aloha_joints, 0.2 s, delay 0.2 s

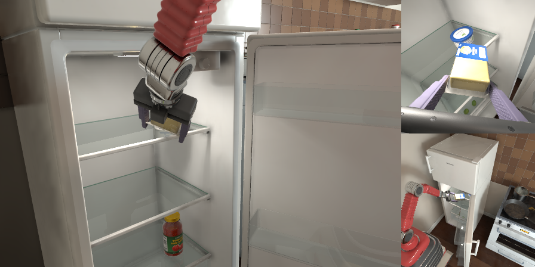R joints -3 37 107 -109 25 -19, 745 -68 839, 67 -36 -65, -69 -63 -37, 92. Camera 119 317 1033, 75 -61 -27, -63 -77 -2
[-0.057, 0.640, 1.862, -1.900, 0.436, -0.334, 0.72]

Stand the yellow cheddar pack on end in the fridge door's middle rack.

[-0.012, 0.559, 1.897, -1.557, 0.332, -0.311, 0.63]
